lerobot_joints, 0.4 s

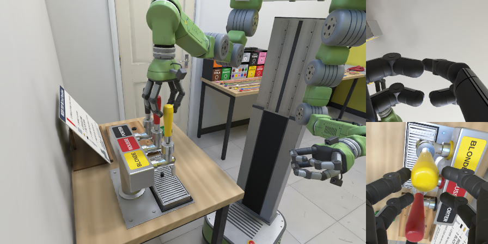R joints -11 40 54 21 117 152 133, 638 -90 360, 0 0 -100, 100 -10 0, 35, tips 18 -26 146, 18 25 146, -18 25 146, -18 -26 147. L joints 40 -15 7 116 93 -78 -154, 522 280 285, 92 -36 -16, 40 85 35, 0, tips 0 0 147, 18 -11 108, -18 -11 108, -18 11 108. Torso joints 835. Base. Camera 1010 352 605, -64 -62 -45, -71 70 4
{"right_j1.pos": -10.9, "right_j2.pos": 39.7, "right_j3.pos": 54.0, "right_j4.pos": 20.9, "right_j5.pos": 116.6, "right_j6.pos": 152.0, "right_j7.pos": 133.1, "right_grip.pos": 28, "right_thumb_x.pos": 18.0, "right_thumb_y.pos": -25.6, "right_thumb_z.pos": 146.2, "right_index_x.pos": 18.4, "right_index_y.pos": 25.4, "right_index_z.pos": 146.4, "right_middle_x.pos": -18.4, "right_middle_y.pos": 24.6, "right_middle_z.pos": 146.0, "right_ring_x.pos": -18.4, "right_ring_y.pos": -25.7, "right_ring_z.pos": 146.6, "left_j1.pos": 39.6, "left_j2.pos": -15.0, "left_j3.pos": 7.2, "left_j4.pos": 115.6, "left_j5.pos": 93.1, "left_j6.pos": -78.1, "left_j7.pos": -154.2, "left_grip.pos": 0, "left_thumb_x.pos": -0.1, "left_thumb_y.pos": -0.1, "left_thumb_z.pos": 146.9, "left_index_x.pos": 18.4, "left_index_y.pos": -11.1, "left_index_z.pos": 108.1, "left_middle_x.pos": -18.4, "left_middle_y.pos": -11.2, "left_middle_z.pos": 108.0, "left_ring_x.pos": -18.4, "left_ring_y.pos": 11.4, "left_ring_z.pos": 108.2, "t1.pos": 835.1, "forward.pos": 0.0, "left.pos": 0.0, "turn_left.pos": 0.0}

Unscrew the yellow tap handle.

{"right_j1.pos": -11.8, "right_j2.pos": 37.2, "right_j3.pos": 52.6, "right_j4.pos": 28.2, "right_j5.pos": 106.7, "right_j6.pos": 162.9, "right_j7.pos": 165.0, "right_grip.pos": 10, "right_thumb_x.pos": 18.4, "right_thumb_y.pos": -16.1, "right_thumb_z.pos": 143.5, "right_index_x.pos": 18.4, "right_index_y.pos": 12.0, "right_index_z.pos": 142.5, "right_middle_x.pos": -18.4, "right_middle_y.pos": 12.0, "right_middle_z.pos": 142.6, "right_ring_x.pos": -18.4, "right_ring_y.pos": -11.3, "right_ring_z.pos": 142.2, "left_j1.pos": 39.5, "left_j2.pos": -14.9, "left_j3.pos": 7.4, "left_j4.pos": 115.8, "left_j5.pos": 92.8, "left_j6.pos": -78.2, "left_j7.pos": -153.8, "left_grip.pos": 0, "left_thumb_x.pos": -0.1, "left_thumb_y.pos": -0.1, "left_thumb_z.pos": 146.9, "left_index_x.pos": 18.4, "left_index_y.pos": -11.7, "left_index_z.pos": 108.7, "left_middle_x.pos": -18.4, "left_middle_y.pos": -11.8, "left_middle_z.pos": 107.8, "left_ring_x.pos": -18.4, "left_ring_y.pos": 11.4, "left_ring_z.pos": 108.7, "t1.pos": 833.2, "forward.pos": 0.1, "left.pos": 0.2, "turn_left.pos": 0.0}
